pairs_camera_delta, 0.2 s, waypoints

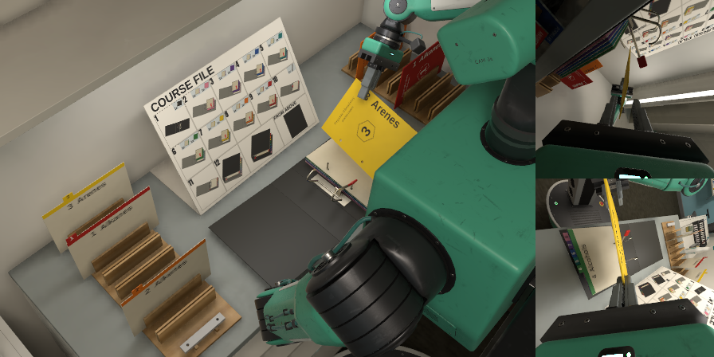R 225 -196 1458, -36 90 24, -64 -4 -77, 2. L 279 35 1403, -30 -91 30, -63 -5 -77, 28. Base. Camera 2086, 0 -61 -79

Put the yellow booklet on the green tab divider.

R: position x=-11 y=+13 z=+12 rotation rx=+0.1 ry=-0.1 rz=+0.2 grip=-2 | L: position x=-5 y=-14 z=+6 rotation rx=+0.0 ry=+0.2 rz=+0.1 | base forward=+1 left=+0 turn_left=+0.0
